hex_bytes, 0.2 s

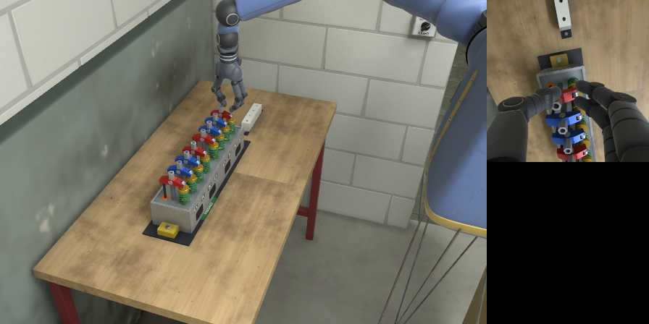R -51 956 1658, 0 100 -1, 84 -1 -54, 22, tips 0 -23 177, 15 22 178, -15 22 178. Base. Camera 1162, 0 60 80, 100 0 0

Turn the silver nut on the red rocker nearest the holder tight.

72772D80D800800800DAF800800800800800800800800800800800800
